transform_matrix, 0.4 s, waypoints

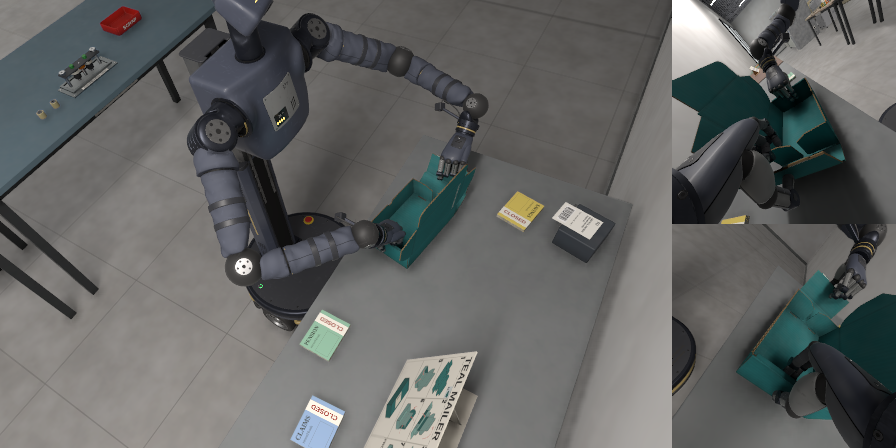R 478 -90 38, 2 -1 -100, 16 99 0, 3, tips 14 32 124, 20 50 124, 5 49 123, -10 44 55, -22 41 51. L 541 185 98, 0 -24 -97, 1 97 -24, 27, tips 16 -17 106, 17 -76 107, 6 -43 74, -10 -40 66, -21 -39 60. Base. Camera 837 -761 1255, -36 45 -82, 86 51 -10
right matrix: -0.987 0.162 0.017 0.478 0.162 0.987 -0.007 -0.090 -0.017 -0.004 -1.000 0.038; gripper: 0.003; thumb: 0.014 0.032 0.124; index: 0.020 0.050 0.124; middle: 0.005 0.049 0.123; ring: -0.010 0.044 0.055; little: -0.022 0.041 0.051
left matrix: -1.000 0.014 -0.001 0.541 0.014 0.972 -0.235 0.185 -0.002 -0.235 -0.972 0.098; gripper: 0.027; thumb: 0.016 -0.017 0.106; index: 0.017 -0.076 0.107; middle: 0.006 -0.043 0.074; ring: -0.010 -0.040 0.066; little: -0.021 -0.039 0.060
base: 0.000 0.000 0.000

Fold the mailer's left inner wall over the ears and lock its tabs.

right matrix: -0.987 0.163 0.001 0.476 0.163 0.987 -0.005 -0.091 -0.001 -0.004 -1.000 0.023; gripper: 0.000; thumb: 0.019 0.067 0.108; index: 0.020 0.037 0.117; middle: 0.005 0.039 0.116; ring: -0.010 0.044 0.056
left matrix: -1.000 0.013 -0.006 0.527 0.014 0.962 -0.273 0.100 0.002 -0.273 -0.962 0.130; little: -0.021 -0.039 0.059
